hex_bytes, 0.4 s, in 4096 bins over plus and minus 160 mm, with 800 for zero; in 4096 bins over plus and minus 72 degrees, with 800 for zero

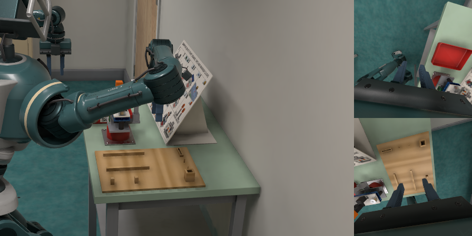R -13 725 1618, 0 100 1, 23 1 -97, 48. L -396 743 1979, 0 100 -1, 98 1 21, 32. Base. Camera 930, 3 41 91, 100 -7 0

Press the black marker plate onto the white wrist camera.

840B948AC8008008008FA800800800800800800B47800800800
